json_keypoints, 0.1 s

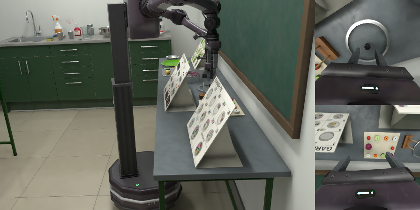R 358 -348 304, 2 -1 -100, 9 100 -1, 110. L 522 111 80, 0 0 -100, 64 77 0, 46. Base. Camera -225 -1865 684, 17 92 -35, 98 -20 -4
{"right": {"points": [356.3, -347.1, 424.4, 352.1, -412.7, 304.8, 364.3, -283.2, 304.0]}, "left": {"points": [521.9, 110.4, 200.4, 542.8, 135.6, 80.4, 500.7, 85.4, 80.4]}, "base": [0.0, 0.0, 0.000]}

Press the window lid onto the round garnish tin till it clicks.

{"right": {"points": [356.5, -347.0, 424.3, 352.2, -412.6, 304.7, 364.4, -283.2, 303.9]}, "left": {"points": [522.0, 112.6, 171.6, 543.0, 137.7, 51.6, 500.9, 87.5, 51.6]}}
